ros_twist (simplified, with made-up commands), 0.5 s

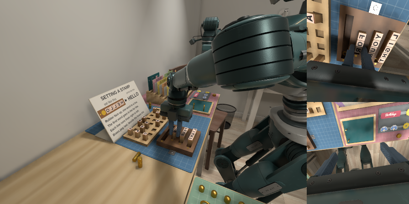R 331 -118 231, 0 0 -100, 0 -100 0, 110. L 391 236 41, 0 0 -100, -100 10 0, 18. Base. Camera 281 717 387, 35 -84 -40, -92 -38 -1

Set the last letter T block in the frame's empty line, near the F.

right_twist: {linear: {x: 0.000, y: 0.000, z: 0.000}, angular: {x: 0.00, y: 0.00, z: 0.00}}
right_gripper: {position: 0.110}
left_twist: {linear: {x: 0.002, y: -0.003, z: 0.035}, angular: {x: 0.00, y: 0.00, z: -0.03}}
left_gripper: {position: 0.023}
cmd_vel: {linear: {x: 0.000, y: 0.000}, angular: {z: 0.000}}
